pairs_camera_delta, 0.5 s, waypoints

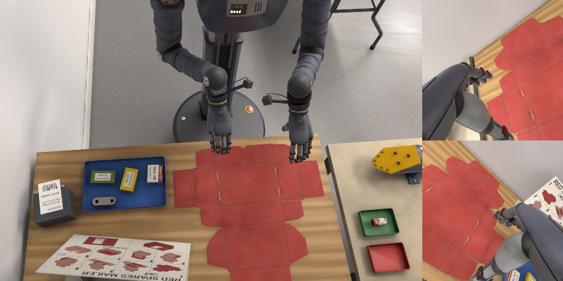R 40 -18 1272, -4 41 91, 18 90 -40, 96, tips 15 -12 123, 21 106 124, 4 106 125, -13 107 122, -28 104 102. L 261 13 1250, -4 41 91, -17 -90 40, 96, tips 15 12 123, 21 -106 124, 4 -106 125, -13 -107 122, -28 -104 102. Base. Camera 1383, 4 -41 -91

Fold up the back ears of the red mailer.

R: position x=+1 y=+0 z=+0 rotation rx=-0.1 ry=+0.0 rz=+0.3 | L: position x=+1 y=+0 z=+0 | base forward=+0 left=+0 turn_left=-2.2
